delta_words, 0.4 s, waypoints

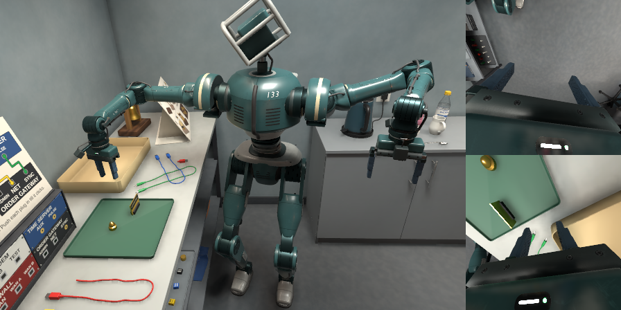R -505 621 999, 1 100 0, -94 1 33, 50. L 443 513 758, 0 100 0, 95 0 -32, 110. Base. Camera 750, -2 49 87, 100 4 0

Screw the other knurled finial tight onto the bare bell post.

R right 15 down 16 near 59 ccw 27 L right 0 B500500500
